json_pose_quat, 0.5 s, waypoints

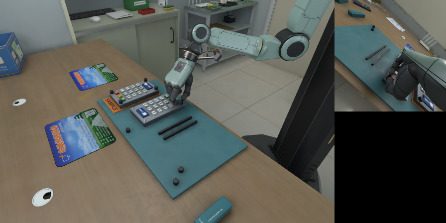R 555 44 41, -1 0 -100, 76 65 -1, 1, tips 22 42 129, 25 69 131, 8 54 76, -13 52 67. Base. Camera 656 705 522, -6 -78 -62, -100 9 -2
{"arm": {"position": [0.555, 0.044, 0.041], "rotation": [0.004, -0.420, -0.907, 0.001], "gripper": 0.001, "thumb": [0.022, 0.042, 0.129], "index": [0.025, 0.069, 0.131], "middle": [0.008, 0.054, 0.076], "ring": [-0.013, 0.052, 0.067]}, "base": [0.000, 0.000, 0.000]}

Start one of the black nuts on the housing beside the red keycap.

{"arm": {"position": [0.553, 0.044, 0.040], "rotation": [-0.006, -0.674, -0.739, -0.007], "gripper": 0.000, "thumb": [0.023, 0.049, 0.126], "index": [0.026, 0.063, 0.128]}}
